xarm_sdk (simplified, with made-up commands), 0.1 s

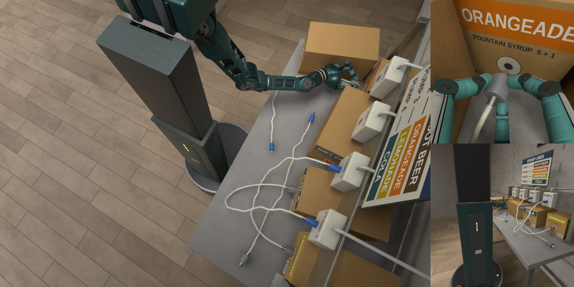R 433 -501 66, 33 -85 -41, -89 -13 -44, 25, tips 0 -23 151, 14 8 151, -21 12 151. Base. Camera -336 -365 1028, 23 26 -94, 50 -86 -11
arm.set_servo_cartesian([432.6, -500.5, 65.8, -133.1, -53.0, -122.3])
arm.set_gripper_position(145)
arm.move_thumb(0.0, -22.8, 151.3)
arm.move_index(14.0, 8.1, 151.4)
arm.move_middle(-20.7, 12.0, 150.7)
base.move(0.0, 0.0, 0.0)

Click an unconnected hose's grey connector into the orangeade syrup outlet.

arm.set_servo_cartesian([431.6, -503.8, 65.6, -133.1, -53.0, -122.8])
arm.set_gripper_position(56)
arm.move_thumb(0.0, 1.3, 138.3)
arm.move_index(-9.0, -8.9, 133.4)
arm.move_middle(4.4, -5.1, 135.6)
